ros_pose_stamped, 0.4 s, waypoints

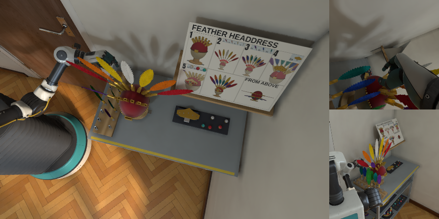R 642 -330 249, 15 -73 -67, 77 -34 55, 12, tips 15 28 124, 15 66 126, 7 43 74, -10 40 66, -21 39 59. Base. Camera 431 -827 1171, 22 18 -96, 65 -76 1
pose: {position: {x: 0.6422, y: -0.3304, z: 0.2488}, orientation: {x: 0.812, y: 0.419, z: -0.108, w: 0.392}}
gripper: {position: 0.0118}
thumb: {thumb_x: 0.0149, thumb_y: 0.0278, thumb_z: 0.1242}
index: {index_x: 0.0153, index_y: 0.0659, index_z: 0.1256}
middle: {middle_x: 0.0066, middle_y: 0.0432, middle_z: 0.0739}
ring: {ring_x: -0.0098, ring_y: 0.0404, ring_z: 0.0661}
little: {little_x: -0.0215, little_y: 0.0393, little_z: 0.0594}
base: {forward: 0.0000, left: 0.0000, turn_left: 0.000}

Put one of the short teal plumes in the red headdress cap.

pose: {position: {x: 0.6712, y: -0.3244, z: 0.2416}, orientation: {x: 0.863, y: 0.465, z: -0.084, w: 0.176}}
gripper: {position: 0.0112}
thumb: {thumb_x: 0.0154, thumb_y: 0.0281, thumb_z: 0.1242}
index: {index_x: 0.0152, index_y: 0.0657, index_z: 0.1256}
middle: {middle_x: 0.0065, middle_y: 0.0434, middle_z: 0.0733}
ring: {ring_x: -0.0098, ring_y: 0.0404, ring_z: 0.0662}
little: {little_x: -0.0213, little_y: 0.0393, little_z: 0.0595}
